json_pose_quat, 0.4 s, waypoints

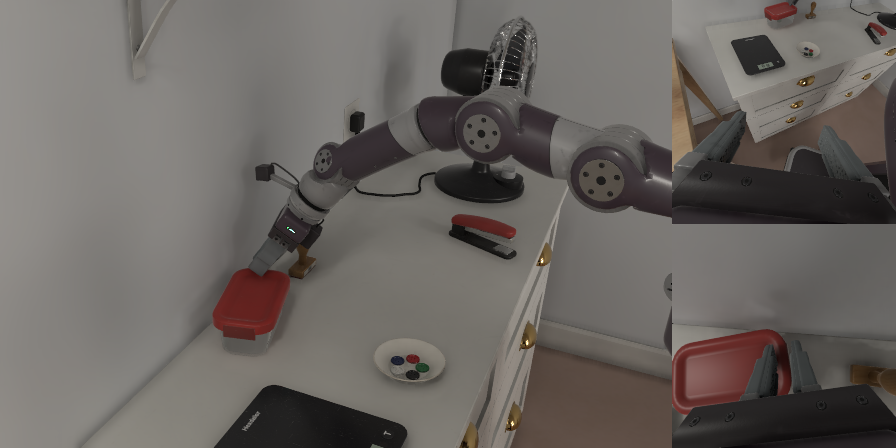R 497 -706 83, 49 -26 -83, -50 -87 -3, 21. L 326 31 226, 17 -76 -63, -98 -19 -3, 94. Camera 818 390 733, -34 -82 -45, -93 36 4
{"right": {"position": [0.497, -0.706, 0.083], "rotation": [0.063, 0.923, -0.251, 0.284], "gripper": 0.021}, "left": {"position": [0.326, 0.031, 0.226], "rotation": [0.261, 0.693, -0.580, 0.339], "gripper": 0.094}}

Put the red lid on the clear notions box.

{"right": {"position": [0.499, -0.703, 0.090], "rotation": [0.062, 0.924, -0.251, 0.283], "gripper": 0.022}, "left": {"position": [0.325, 0.031, 0.226], "rotation": [0.260, 0.693, -0.581, 0.340]}}
